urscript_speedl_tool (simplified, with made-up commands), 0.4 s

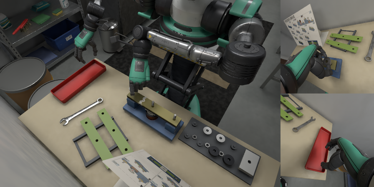R -273 589 670, 1 100 0, -75 0 -66, 54, tips 14 12 124, 24 82 125, 6 82 126, -10 40 66, -21 39 60. L -48 568 447, -17 99 0, 2 0 100, 16, tips 17 -25 107, 17 -67 108, 6 -45 64, -10 -42 57, -22 -41 51. Base. Camera 1542, -2 80 60, 100 3 0

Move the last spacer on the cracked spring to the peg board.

right: speedl(in_tool([0.000, 0.000, 0.000, 0.00, 0.00, 0.00]), a=5)
right: rq_move(111)
right: set_thumb([0.000, 0.000, 0.000])
right: set_index([0.000, 0.000, 0.000])
right: set_middle([0.000, 0.000, 0.000])
right: set_ring([0.000, 0.000, 0.000])
right: set_little([0.000, 0.000, 0.000])
left: speedl(in_tool([-0.143, -0.079, -0.081, -0.02, 0.01, 0.14]), a=5)
left: rq_move(254)
left: set_thumb([0.000, 0.000, 0.000])
left: set_index([0.000, 0.000, 0.000])
left: set_middle([0.000, 0.000, 0.000])
left: set_ring([0.000, 0.000, 0.000])
left: set_little([0.000, 0.000, 0.000])
set_base([0.000, 0.000, 0.000])
